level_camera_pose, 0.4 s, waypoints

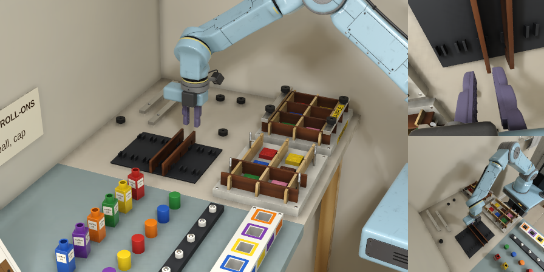R -16 775 1491, 0 100 0, -91 0 42, 18. Camera 855, 0 48 88, 100 -1 0
R496694623500600500409500542018

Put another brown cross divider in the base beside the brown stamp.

R495697623500600500408500540018
